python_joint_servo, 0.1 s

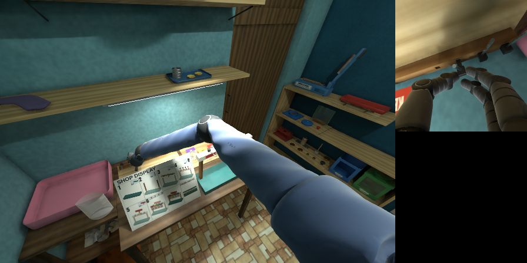R joints 77 -4 -119 65 -21 -40 62, 976 295 84, 75 25 -61, -7 95 31, 6, tips 0 -15 176, 15 18 178, -15 10 176. Torso joints 859. Base. Head -11 37. Camera 145 -17 908, 78 -15 -61, -18 -98 0
arm.servo_j([1.348, -0.069, -2.083, 1.136, -0.370, -0.697, 1.090])
arm.gripper.move(0.006)
arm.move_thumb(0.000, -0.015, 0.176)
arm.move_index(0.015, 0.018, 0.178)
arm.move_middle(-0.015, 0.010, 0.176)
torso.move(0.859)
base.move(0.000, 0.000, 0.000)
head.move(-0.185, 0.654)

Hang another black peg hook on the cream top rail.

arm.servo_j([1.375, -0.048, -2.058, 1.183, -0.406, -0.710, 1.102])
arm.gripper.move(0.000)
arm.move_thumb(0.000, -0.009, 0.173)
arm.move_index(0.015, 0.009, 0.175)
